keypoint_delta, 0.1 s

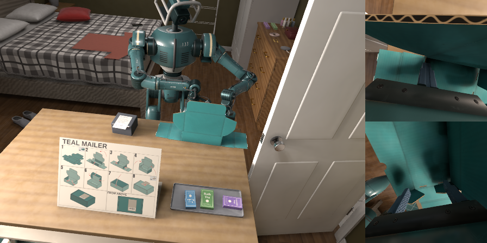R 111 870 1155, 1 100 -2, -12 -2 -99, 84. L 280 888 1069, -5 93 -37, -99 0 14, 0. Base. Camera 973, 4 61 79, 100 -7 0

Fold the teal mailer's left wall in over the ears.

R480482542496504490496496491 L500515497500500503500501503 B500500500
